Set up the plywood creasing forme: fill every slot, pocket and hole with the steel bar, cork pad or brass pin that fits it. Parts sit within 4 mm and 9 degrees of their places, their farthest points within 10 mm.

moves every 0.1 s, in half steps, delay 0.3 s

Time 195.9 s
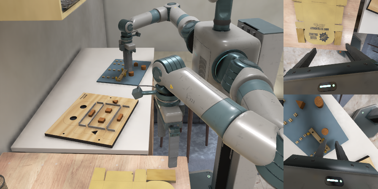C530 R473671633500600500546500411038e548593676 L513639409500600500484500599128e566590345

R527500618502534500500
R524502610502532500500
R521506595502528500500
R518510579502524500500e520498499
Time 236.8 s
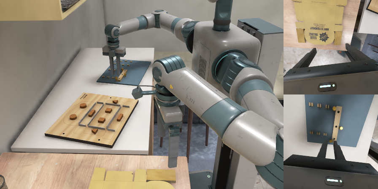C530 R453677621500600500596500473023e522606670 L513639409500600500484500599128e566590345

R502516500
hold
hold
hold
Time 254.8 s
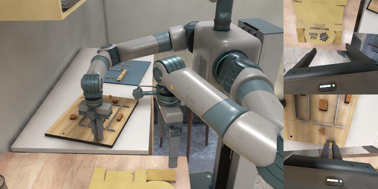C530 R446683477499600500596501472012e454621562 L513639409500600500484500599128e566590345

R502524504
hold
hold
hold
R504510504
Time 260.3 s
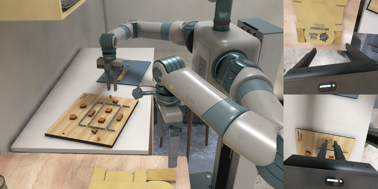C530 R454671570500600499597500475026e487611648 L513639409500600500484500599128e566590345

R513500631
R511498631
R511498631
R513498633
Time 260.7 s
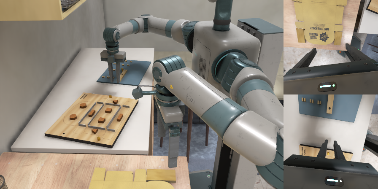C530 R456671593500600500597500476026e506608662 L513639409500600500484500599128e566590345

R513498631500498502500
R513500631
R513498629
R511500623502498500500
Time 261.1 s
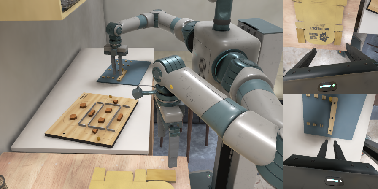C530 R458671617500600500597500477026e524603671 L513639409500600500484500599128e566590345

R510502613
R509506595
R510510581
R509514561
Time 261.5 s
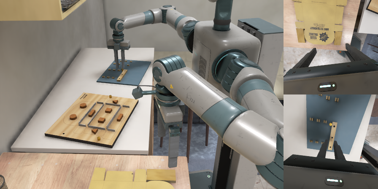C530 R459671639500600499598500478026e537599674 L513639409500600500484500599128e566590345

R506516544
R505516524
R503514514
R502508504
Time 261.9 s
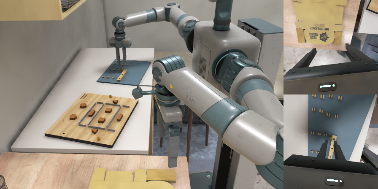C530 R460673652500600500598500478026e542597675 L513639409500600500484500599128e566590345

hold
hold
hold
hold
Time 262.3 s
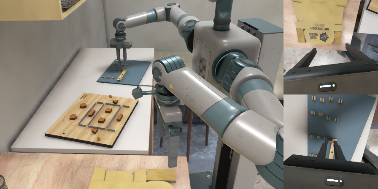C530 R460676654500600500598500478026e542597675 L513639409500600500484500599128e566590345

R502498498
R502498496
hold
R502498496
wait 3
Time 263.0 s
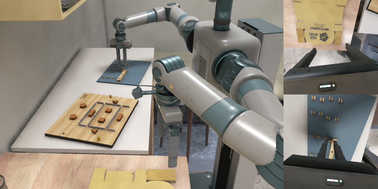C530 R460676653500600500598500478026e542597675 L513639409500600500484500599128e566590345

R502508500500500500497
R500520500
R500526500
R502526500
R504522500
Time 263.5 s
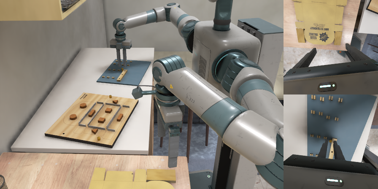C530 R460677653500600500598500478023e542597675 L513639409500600500484500599128e566590345

R502516500
hold
hold
hold
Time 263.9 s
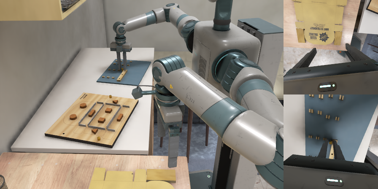C530 R460682653500600500598500478023e541597675 L513639409500600500484500599128e566590345

R502498498500500500477
hold
hold
hold
hold
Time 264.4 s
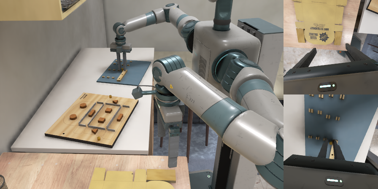C530 R460682653500600500598500478012e541598675 L513639409500600500484500599128e566590345

hold
R502484500
R502466500
R502444500e508500502
R500430492e502502502
R490434461
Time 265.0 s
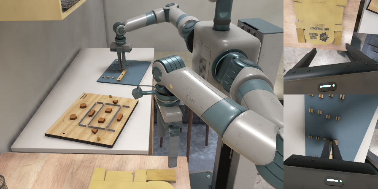C530 R460680653500600500598500478012e541597675 L513639409500600500484500599128e566590345

R476448425
R466468392
R461484378
R459492372500502500500e403524475
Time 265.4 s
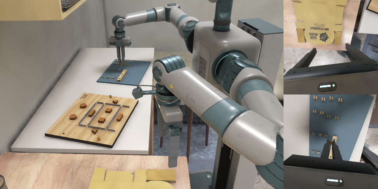C530 R458669647500600500598500478012e539598675 L513639409500600500484500599128e566590345

R459496370e400524466
R459496370e396520460
R459498370
R459498372498502500500
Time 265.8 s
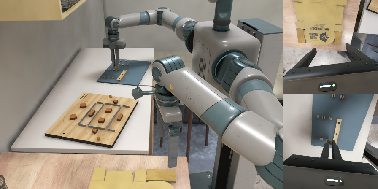C530 R451667625500600501597500477012e523603670 L513639409500600500484500599128e566590345

R457498369
R459498372
R459498372
R459498372e397512416
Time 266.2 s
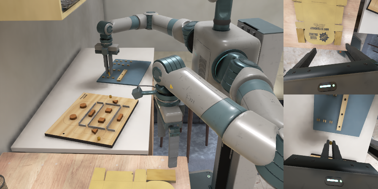C530 R443667602500600500597500476012e504607661 L513639409500600500484500599128e566590345

R459498372500502502500
R459498372
R459496372
R459498372498502500500
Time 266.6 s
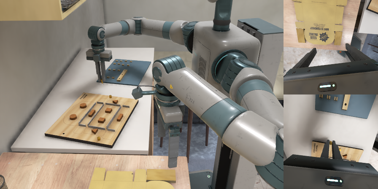C530 R435667579500600500597500476012e485610647 L513639409500600500484500599128e566590345

R459498372
R457498371
R457498371500502502500
R457498371
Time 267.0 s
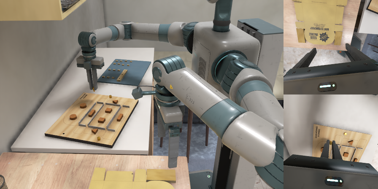C530 R428667555501600500597499475012e470612628 L513639409500600500484500599128e566590345

R459498374e449492377
R459498374
R459498374
R459498374498502502500
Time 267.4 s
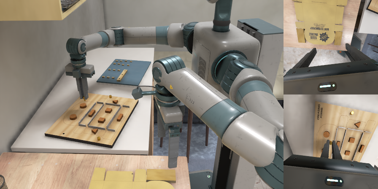C530 R420667532501600500596499474012e459612606 L513639409500600500484500599128e566590345

R459500376
R460506384
R464512394
R471522414
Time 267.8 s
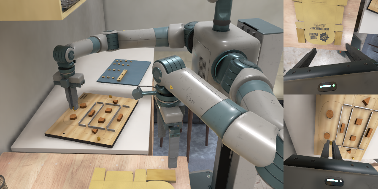C530 R412667509501600500596499473012e453610583 L513639409500600500484500599128e566590345

R478530433500502502500
R486536459
R493536482
R498530496
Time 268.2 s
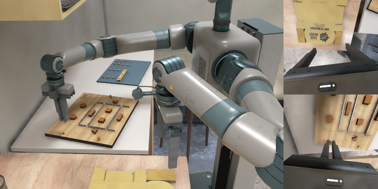C530 R406671492501600500596499472012e452611563 L513639409500600500484500599128e566590345

R500522502
hold
hold
hold
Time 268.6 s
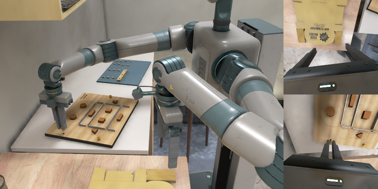C530 R405677489500600500596500472012e453614559 L513639409500600500484500599128e566590345

hold
hold
R504498504
R504498506
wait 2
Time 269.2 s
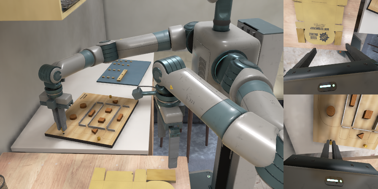C530 R405677489500600500596500472012e453614559 L513639409500600500484500599128e566590345

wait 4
R502502502
R502506502
R502510502e500498494
R502510502e502500498
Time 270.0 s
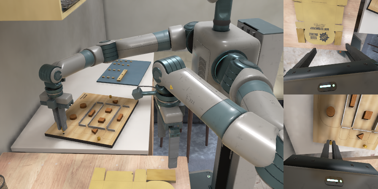C530 R405677489500600500596500472012e453614560 L513639409500600500484500599128e566590345

R502510502
R502514504
R502516502
R502520502
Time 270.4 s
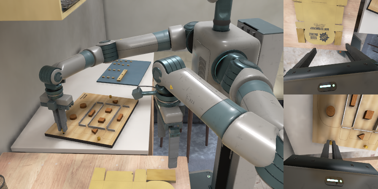C530 R405679489500600500596500472012e453614560 L513639409500600500484500599128e566590345

R502524502
R502530504
R504526504500500500500
R504522504
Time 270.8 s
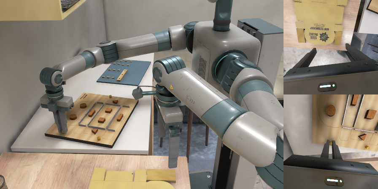C530 R405682489500600500596500472012e453616560 L513639409500600500484500599128e566590345

hold
hold
R504508504
R504500504500500498510
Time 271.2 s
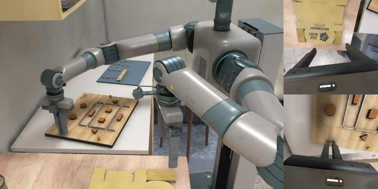C530 R405683489499600500596501472012e453617560 L513639409500600500484500599128e566590345

R504498504500500498505
R502498502500500500500
hold
R504492502
R504482502
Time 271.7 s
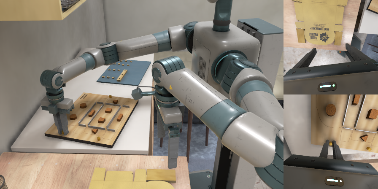C530 R405684489500600500596500472017e453617560 L513639409500600500484500599128e566590345

R502468502
R502446502
R504426504500500500540
R510406509500500500540
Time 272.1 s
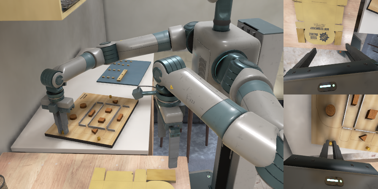C530 R405681489500600500596500472017e453616560 L513639409500600500484500599128e566590345

R519392515500500500540e495442518
R534386528500500500540
R550388543500500500540
R569404558500500498533e500438576 Le498500500
